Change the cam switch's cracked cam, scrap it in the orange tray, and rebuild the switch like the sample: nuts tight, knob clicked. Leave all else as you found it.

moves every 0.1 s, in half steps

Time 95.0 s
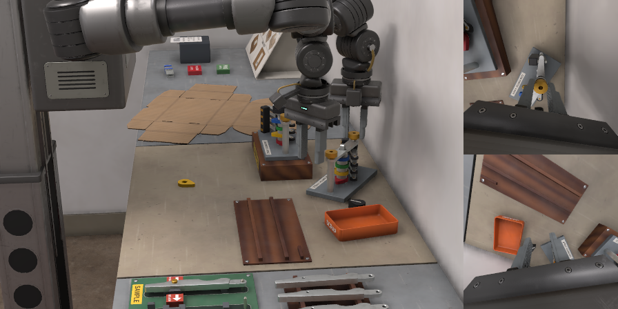C522 R535654619500600500431500573036e522561565 L564660666500600500598500482026e515570699

L498500499500402500500
L500500500500402500500e503506499
L500500500500400500500e501496498
L498500499500400500500e500496500
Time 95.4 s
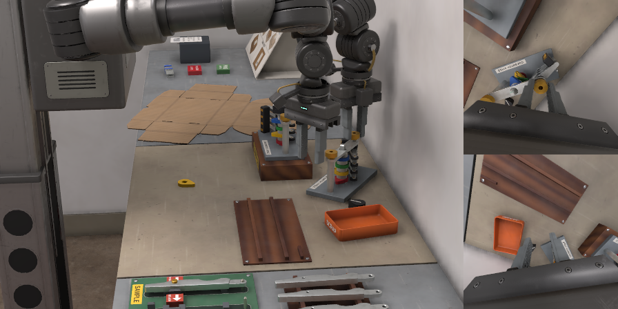C522 R535654619500600500431500573036e522561565 L564660666500600500586500552026e516572699

L500498500500400500500e500500500
L500498500498400499500e499500502
L500498500498402499500e500500504
L500500500500402500500e499502497
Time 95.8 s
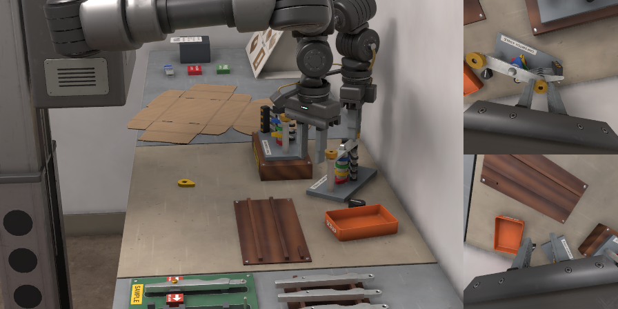C522 R535654619500600500431500573036e522561565 L564659666501600500529500596026e516572699

L500502500500402500500
L500496500500402500500
L500496500500414500500
L500498500500430500500
